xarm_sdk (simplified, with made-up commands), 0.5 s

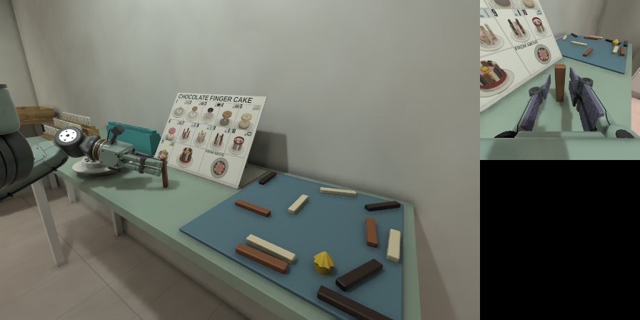R 574 -36 71, 32 -91 -25, -94 -33 0, 34. Base. Camera 82 -474 295, 89 33 -32, 35 -94 2
arm.set_servo_cartesian([574.2, -36.4, 71.4, 179.7, -75.3, -70.4])
arm.set_gripper_position(238)
base.move(0.0, 0.0, 0.0)

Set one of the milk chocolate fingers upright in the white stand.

arm.set_servo_cartesian([574.4, -43.2, 83.1, 179.3, -41.2, -63.3])
base.move(0.0, -0.1, 0.0)
